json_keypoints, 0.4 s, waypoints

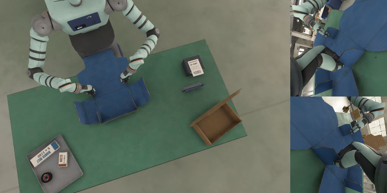R 501 -135 65, 27 -1 -96, 3 100 0, 0, tips 13 33 104, 18 42 106, 4 43 105. L 503 114 65, 27 1 -96, -3 100 0, 0, tips 13 -34 104, 17 -44 105, 4 -45 105. Base. Camera 932 77 1259, -23 9 -97, 37 93 0
{"right": {"points": [468.0, -134.1, 180.3, 500.4, -145.1, 64.9, 500.9, -125.1, 64.8], "thumb": [12.9, 32.6, 104.1], "index": [17.9, 42.3, 105.5], "middle": [4.0, 43.2, 105.1]}, "left": {"points": [470.6, 113.1, 180.2, 502.6, 124.2, 64.7, 503.2, 104.2, 64.7], "thumb": [12.8, -34.4, 104.0], "index": [16.6, -44.5, 104.6], "middle": [3.9, -45.1, 104.8]}, "base": [0.0, 0.0, 0.000]}

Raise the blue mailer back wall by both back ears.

{"right": {"points": [520.8, -133.2, 181.9, 519.9, -142.9, 61.8, 520.1, -122.6, 61.9], "thumb": [15.2, 52.3, 94.6], "index": [16.1, 28.4, 99.2], "middle": [4.2, 36.6, 101.0]}, "left": {"points": [522.8, 110.9, 182.6, 521.4, 120.9, 62.6, 521.6, 100.9, 62.6], "thumb": [15.0, -53.3, 95.7], "index": [16.5, -32.2, 98.9], "middle": [4.1, -38.8, 101.9]}, "base": [0.0, 0.1, 0.000]}
